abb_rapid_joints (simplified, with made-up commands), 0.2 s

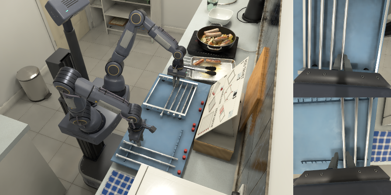R joints -26 15 -23 112 -18 53 11, 411 -213 116, 7 1 -100, 4 -100 -1, 24. L joints 20 22 14 99 -16 59 -89, 449 264 97, 0 -21 -98, -100 1 0, 9. Torso joints 541. Base. Camera 744 -814 1164, -29 62 -73, 92 38 -5
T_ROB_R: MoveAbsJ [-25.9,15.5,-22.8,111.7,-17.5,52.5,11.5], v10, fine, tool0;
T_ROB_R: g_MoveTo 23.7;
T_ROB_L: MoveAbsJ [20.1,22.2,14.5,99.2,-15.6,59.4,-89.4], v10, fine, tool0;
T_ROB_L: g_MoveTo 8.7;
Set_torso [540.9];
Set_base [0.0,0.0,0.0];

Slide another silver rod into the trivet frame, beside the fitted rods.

T_ROB_R: MoveAbsJ [-26.0,15.2,-23.6,112.0,-18.1,52.6,13.6], v40, fine, tool0;
T_ROB_L: g_MoveTo 0.0;
Set_base [0.1,-0.1,0.0];
